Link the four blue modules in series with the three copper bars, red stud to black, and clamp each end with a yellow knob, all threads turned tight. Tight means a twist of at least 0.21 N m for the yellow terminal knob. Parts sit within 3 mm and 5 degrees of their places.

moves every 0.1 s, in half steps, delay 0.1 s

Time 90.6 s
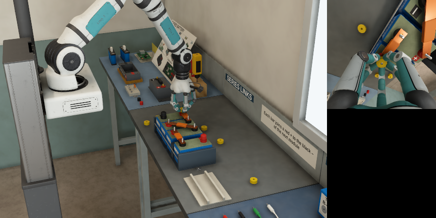C527 R513725701500600500401500515022t500481646i518494646m511515646r490516646l483495646e464580666

R499496498500608500500
R499496498500608500500
R499496498500608500500
R499496498500608500500
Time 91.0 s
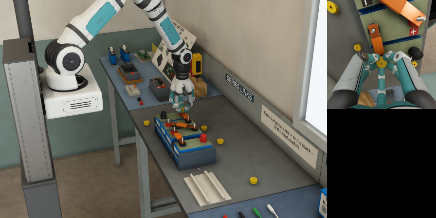C527 R513725701500600500442500581022t500481646i518494646m511515646r489515646l483495646e464580666

R498496499500608500500
R498496499500608500500
R499496498500608500500i483507490m491486491r508485491
R499496498500608500500
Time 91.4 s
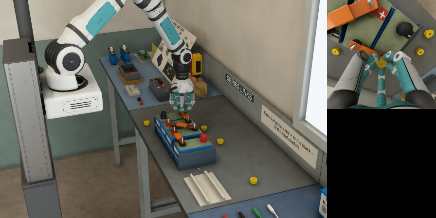C527 R513725700500600500518500598022t500481646i518494646m511515646r489515646l483494647e464580666

R498496499500608500500
R498496499500608500500
R499496498500608500500
R499496498500608500500
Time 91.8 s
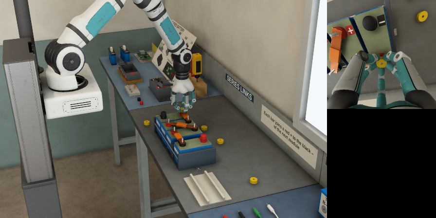C527 R513725700500600499583501555022t500481646i518495646m511515646r489515646l483494647e464580666

R499496498500608500500
R499496498501608498500
R499496498501608498500
R499496498500608500500
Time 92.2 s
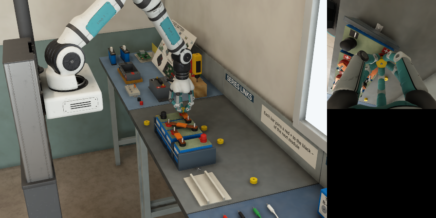C527 R513725701500600499598500479022t500481646i518495646m511515646r489515646l483495647e464580666

R499496498502608501500
R499496498501608498500
R499496498500608500500m491486491r507483490l519504489
R500496500500608500500
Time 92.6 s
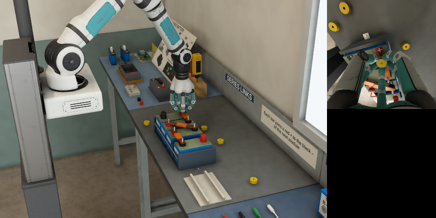C527 R513725700500600500553500415022t500482646i517493646m513514646r490516646l483497646e464580666

R501496498500608500500i484511490m488488491r505482490l519500489
R501496498501608498500t500511494i485514490m486490491r504482490l520497489
R501496498501610498500m484491491l520495489
R501496498500600500500i486517490m484492492r503482491l521493490
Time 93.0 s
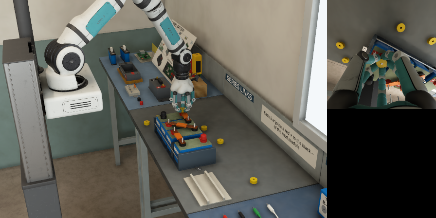C527 R513725701500600500477500403021t500482646i516490646m515512645r491516645l483499646e464580666

R501496498500560500500i487518490m483493492l521491490
R499494496500522500500i487520489m481494491r502481491l521489490
R499498498500498500500
Rm480495491r501481491l521488489
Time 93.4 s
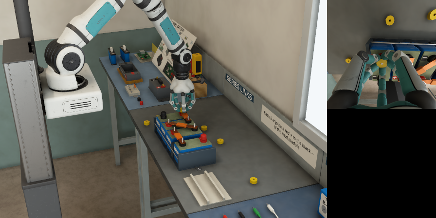C527 R513725701500600500445500417021t500482646i516489646m516511645r491516645l483500646e464580666

hold
Rm479495491l522489489
hold
Rt500509496i488515492m483495493r503485493l518493492
Rt500503499i495505498m494498498r500494498l507498498
R499494498500502500500t500499500i501500500m501500500r499500500l500499500
R496486499500494500500m500501500r499500500l499499500
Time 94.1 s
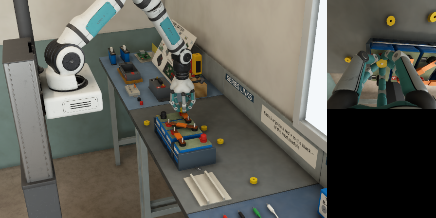C527 R513725701500600500447500415022t500482646i516489647m516512646r491517646l482501646e464580666

R493476504501482498500t500499499r499500499
R479466517501462498500i501501499m499501499r500501499l499499499
R464466534500440500500t500497500i502500500m501502499r499502500l497499500
R452476547499420502500t500494501i506500500m501506500r496505501l493495500
